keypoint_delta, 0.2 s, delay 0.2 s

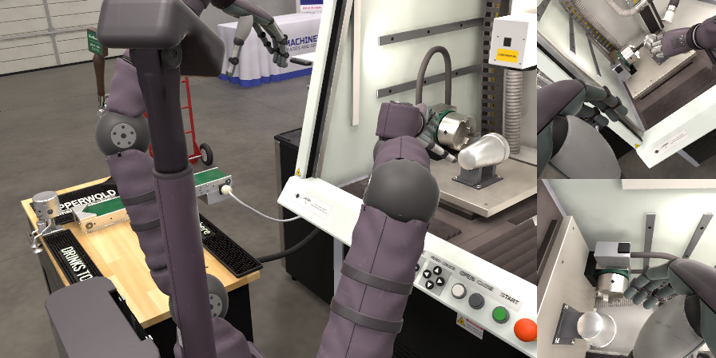R 379 451 1144, 76 59 27, -18 -20 96, 104, tips 15 -18 139, 21 101 141, 4 102 141, -12 102 136, -28 105 121. L -38 234 1109, 0 100 0, -83 0 -56, 114, tips 15 24 137, 21 -109 141, 4 -109 140, -13 -110 136, -28 -111 118. Camera 820, -2 41 91, 100 6 0

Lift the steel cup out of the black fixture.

R536562528539444555476474529i500500500m500500500r500500500l500500500 L500500500500500500500500500
